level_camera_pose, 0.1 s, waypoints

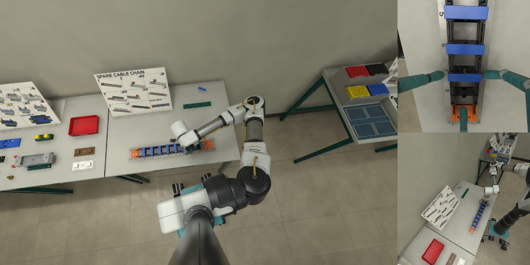R -36 1057 318, 19 98 3, 36 -10 93, 80, tips 0 -46 199, 41 24 199, -39 23 199. Base. Camera 1096, 0 93 36, 100 0 0
R491764329519598503536490593080t500500500i500500500m500500500 B500500500

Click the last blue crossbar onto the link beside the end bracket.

R491759332519598503535490593079
